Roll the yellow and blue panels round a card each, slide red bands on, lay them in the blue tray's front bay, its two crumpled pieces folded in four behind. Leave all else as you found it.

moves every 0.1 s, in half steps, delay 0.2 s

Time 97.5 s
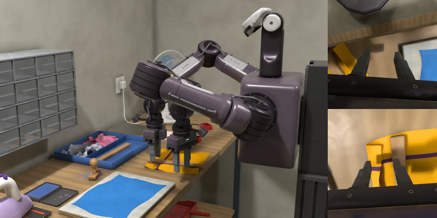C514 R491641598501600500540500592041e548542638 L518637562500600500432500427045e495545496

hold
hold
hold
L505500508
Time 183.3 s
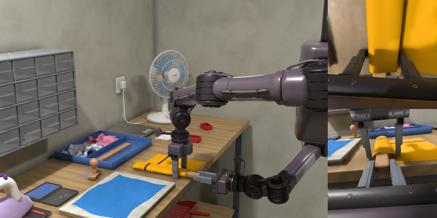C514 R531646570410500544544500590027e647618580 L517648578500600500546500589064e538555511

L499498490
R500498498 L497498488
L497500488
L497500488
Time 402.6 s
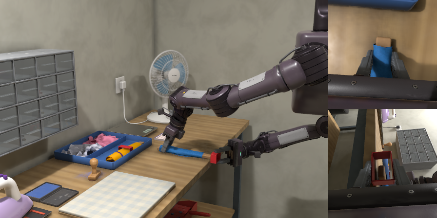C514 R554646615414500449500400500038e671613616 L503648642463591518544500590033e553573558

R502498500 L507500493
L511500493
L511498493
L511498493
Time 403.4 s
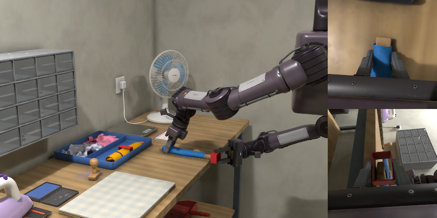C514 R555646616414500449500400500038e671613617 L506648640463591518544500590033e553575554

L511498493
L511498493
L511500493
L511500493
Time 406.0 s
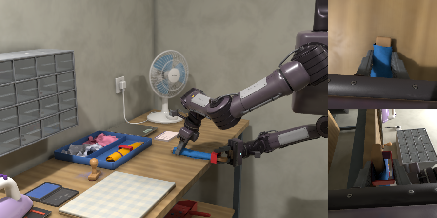C514 R554646615414500449500400500038e671613616 L518648635463591518544500590033e553580546

L511498493
L511500493
L511500493
L511500493
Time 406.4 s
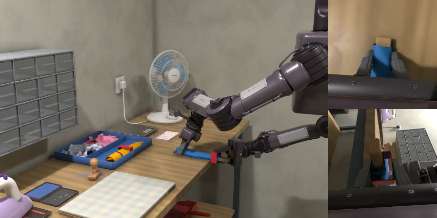C514 R555646615414500449500400500038e671613616 L521648633463591518544500590033e553581544

L513500493
L513500493
L511498493
L512498495
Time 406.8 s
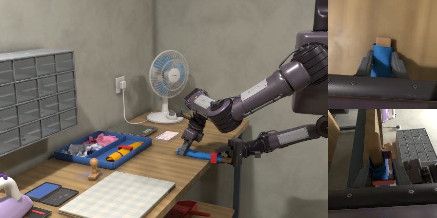C514 R555646615414500449500400500038e671613616 L523648632463591518544500590033e553582543

L512500495
L511500493
L511500493
L511500493
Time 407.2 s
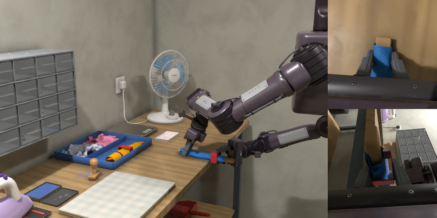C514 R555646615414500449500400500038e671613616 L525648631463591518544500590033e554583542

L511500493
L511500493
L511498493
L512498495
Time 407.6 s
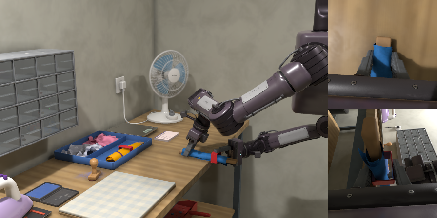C514 R555646615414500449500400500038e671613616 L528648630463591518544500590033e554584541

L512500495
L512500495e506510496
L511500493
L511500493
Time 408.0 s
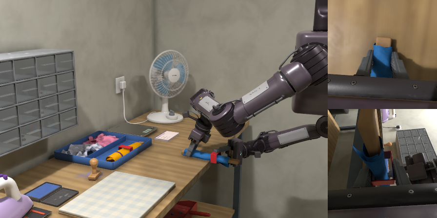C514 R555646615414500449500400500038e671613616 L530648629463591518544500590033e555585540

L511498493
L511498493
L511500493
L511500493
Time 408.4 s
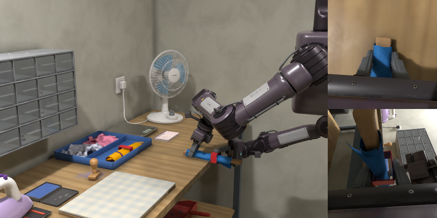C514 R555646615414500449500400500038e671613616 L532647628463591518544500590033e555587539

L511500493
L511500493
L511500493
L512500495
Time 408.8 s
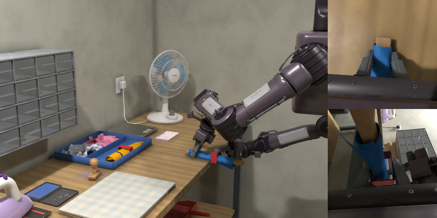C514 R555646615414500449500400500038e671613616 L534648627463591518544500590033e556588538

L512500495
hold
hold
L502498498500500500495
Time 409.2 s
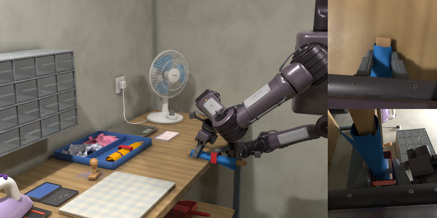C514 R555646615414500449500400500038e671613616 L536648626463591518544500590033e557588538

hold
L502500498500500500495
hold
hold
L500500498500500500504
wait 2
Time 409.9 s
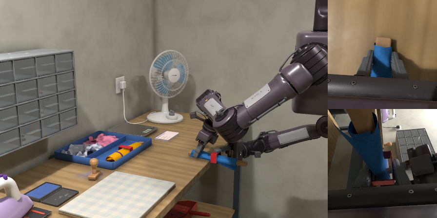C514 R555646615414500449500400500038e671613616 L537648626463591518544500590032e556588538

hold
R500498498500500500528
hold
hold
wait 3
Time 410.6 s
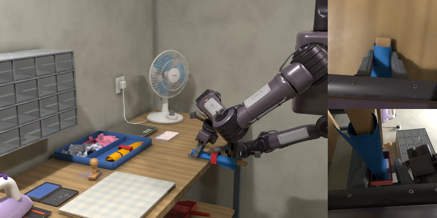C514 R554646615414500449500400500059e671613616 L536648626463591518544500590032e556588538

hold
hold
R515500507
R529500516
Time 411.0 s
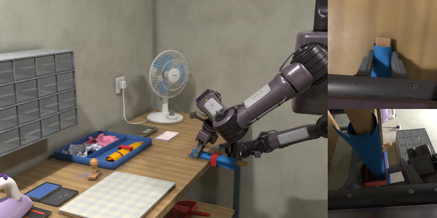C514 R554646615414500449500400500066e671613616 L536648626463591518544500590032e556588538

R544498524 L502500500
R555500530e542492523
R559500531e551490534
R557498531
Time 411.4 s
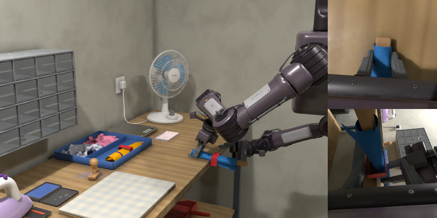C514 R563646621414500449500400500066e677612619 L536648626463591518544500590031e557588538

R538494523504494502500
R517494513510490505500e510498543
R507492507513488507500e509498557 L500500498
R507492507513486507497e507496562 L500498498
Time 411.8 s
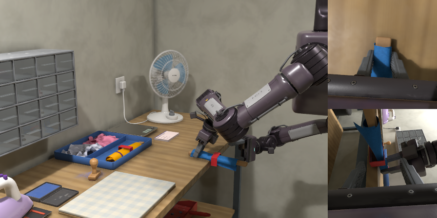C514 R571645626416501446501400496066e684610626 L537648626463591518544500590031e557588538

R509490509513484507497e501498558 L502490498
R509490509515484507500e497496556 L502480498
R509490507515484507500e494494553 L500468498
R509490507513486507500e494492549 L500456502e477466516
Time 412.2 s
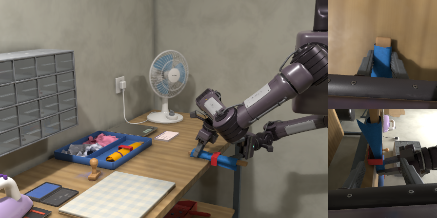C514 R573643628422502437508401487066e685609639 L537646626463591518544500590031e556588538

R509490507513486507500e494490553 L498452502500502500500e449424514
R509490509515482509500e493484565 L488452501500510500500e448418504
R509486511517480509500e490482569 L476452504500518498500e461434495
R511486511519480508500e485480565 L471454509500526498500e467440491
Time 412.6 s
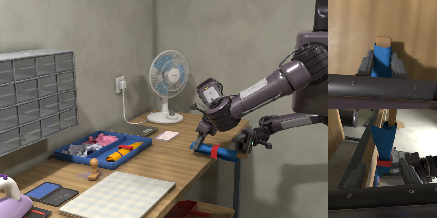C514 R575641631430505428516404478063e684606651 L535636626463591519547500588031e548576540

R511484511521478510497e484476568 L467454511500528500500e469434487
R511482513521476510500e480470572 L465456511500530500500e473432488
R511482513521476510500e478466572 L465456511500530500500e479440488
R509484511521476512500e476462568 L465456511502530500500e487456489
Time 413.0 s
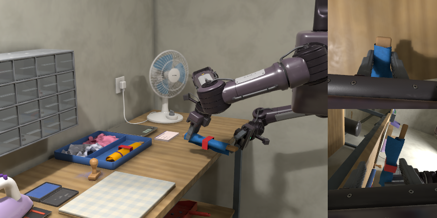C514 R577638634443512419527409468063e682601666 L528627629468591526564501577031e542562538

R509482511521476512500e471462563 L467456511502530500500
R509480511523476510500e469464555 L467458511500530500500
R509480511523474510500e466460553 L468462507500528500500
R509480513523474512500e465452555 L476470504500528502500
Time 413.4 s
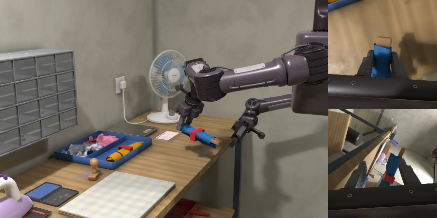C514 R578634637457521412541418460060e677592679 L520617632475591533580500560031e540554535

R507480513523474512497e464446553 L478478502500530502500
R505478514523474512500e462446549 L480482500500530502500
R503474516523474512500e460448544 L480480498500528502500
R504474518525474512500e459450536 L482480498500528502500
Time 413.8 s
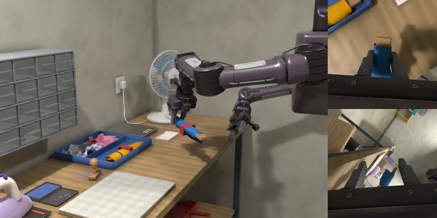C514 R580630640472534410557430456060e669581691 L514612633482591537591501540031e539550534

R502472518525472512500e456452530 L482482498500530504500
R500472518525472512500e454458524 L480482500500530504500
R498470518523472512500e454458520 L480482500500530502500
R498470518523472512500e455454518 L482482498500528502500
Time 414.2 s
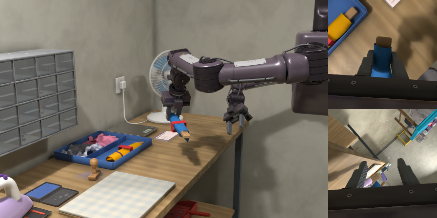C514 R579625645487548413572444458057e661570698 L510609633489591541598504519031e538547534

R495470516525474512500e457458514 L482482498500528502500
R495470514525474514500e459460512 L484480497500530504500
R495470512525472514500e457458510 L482480498500530504500
R495470512525472512500e456460506 L482482498498528502500
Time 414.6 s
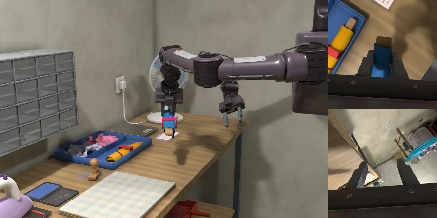C514 R578619649498562422585459465057e653560701 L505605634497591542600505497031e538543537

R495470510523474512500e458458506 L482482498498530502500
R497474508523474512500e464456503 L482482498498530504500e512464541
R496474504523474512500e466452501 L482482498500528504500e514466543
R496474502523474512500e466450499 L484480497500528502500e519468555
